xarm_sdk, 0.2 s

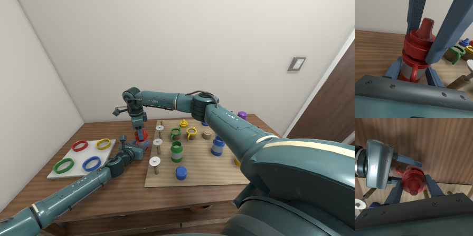R 592 -158 925, 1 1 -100, 96 -26 1, 57. L 592 -158 865, 63 -71 -29, -75 -66 -1, 56. Base. Head -35 34. Camera 102 -51 1333, 68 -47 -56, -57 -82 0
right.set_servo_cartesian([592.1, -158.0, 925.2, 179.7, -0.7, 74.7])
right.set_gripper_position(439)
left.set_servo_cartesian([592.5, -157.9, 865.4, -177.1, -72.8, -51.4])
left.set_gripper_position(435)
base.move(0.0, 0.0, 0.0)
head.move(-34.8, 33.9)

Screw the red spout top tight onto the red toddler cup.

right.set_servo_cartesian([591.7, -158.9, 922.3, 180.2, -0.8, 47.6])
right.set_gripper_position(364)
left.set_servo_cartesian([593.0, -157.3, 865.2, -177.6, -72.7, -50.8])
left.set_gripper_position(363)
head.move(-34.7, 33.9)
